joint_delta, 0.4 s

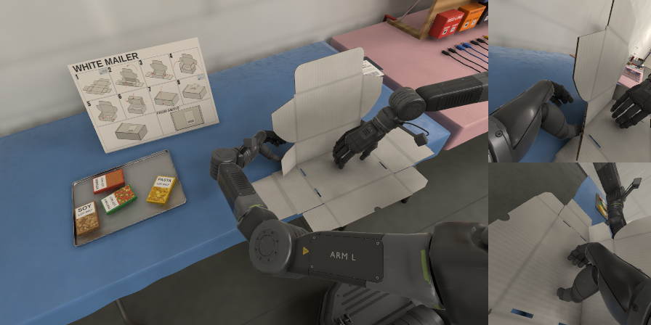R joints 68 28 -92 93 76 -42 -23, 437 16 777, 10 -1 -99, 9 100 0, 63, tips 15 9 124, 21 89 125, 4 84 125, -12 85 122, -28 87 109. L joints 45 34 -38 49 122 -67 -31, 550 206 818, -28 -80 -53, -90 41 -13, 51, tips 14 -11 124, 21 -74 125, 4 -81 125, -13 -81 121, -28 -104 102. Torso joints 284. Base. Camera 68 515 1454, 59 -22 -77, -41 -91 -6

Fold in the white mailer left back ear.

R495500496495498503497483t500511500i500494501m500498500r500500500l500500500 L476515477592474489537488t501495500i500506500m500508500r500508500l500500500 B500500500
